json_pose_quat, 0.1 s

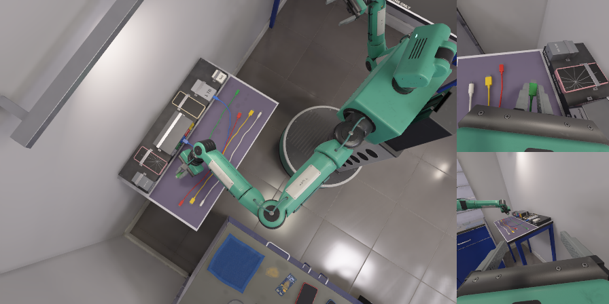R 440 -225 1055, 40 92 -7, 92 -40 -2, 110. L 489 773 939, 15 71 -69, 98 -21 0, 16. Base. Camera 243 712 2238, 11 -12 -99, -75 -66 -1
{"right": {"position": [0.440, -0.225, 1.055], "rotation": [0.380, -0.615, -0.396, -0.566], "gripper": 0.110}, "left": {"position": [0.489, 0.773, 0.939], "rotation": [0.250, -0.716, -0.575, -0.308], "gripper": 0.016}, "base": [0.000, 0.000, 0.000]}

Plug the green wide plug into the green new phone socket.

{"left": {"position": [0.492, 0.769, 0.958], "rotation": [0.224, -0.760, -0.515, -0.327], "gripper": 0.000}}
